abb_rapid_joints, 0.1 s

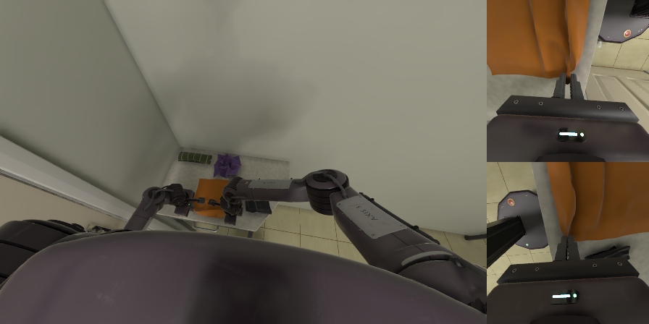R joints 54 -7 -114 65 -54 -27 71, 320 94 836, 5 4 -100, 100 -1 5, 2. L joints -19 22 3 93 -51 -61 -38, 323 304 835, 5 -1 -100, -100 1 -5, 9. Torso joints 940. Base. Head 9 57. Camera 123 14 1638, 53 8 -84, 15 -99 0
T_ROB_R: MoveAbsJ [54.3,-6.7,-114.2,65.1,-54.1,-26.5,71.3], vmax, fine, tool0;
T_ROB_R: g_MoveTo 1.9;
T_ROB_L: MoveAbsJ [-18.9,22.0,3.4,92.6,-50.7,-60.7,-38.4], vmax, fine, tool0;
T_ROB_L: g_MoveTo 8.9;
Set_torso [940.2];
Set_base [0.0,0.0,0.0];
Set_head [8.7,57.2];

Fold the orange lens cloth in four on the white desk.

T_ROB_R: MoveAbsJ [53.6,-7.1,-114.4,64.0,-53.9,-25.9,70.8], vmax, fine, tool0;
T_ROB_R: g_MoveTo 0.0;
T_ROB_L: MoveAbsJ [-19.1,22.1,3.2,91.9,-50.5,-60.4,-38.8], vmax, fine, tool0;
T_ROB_L: g_MoveTo 0.0;
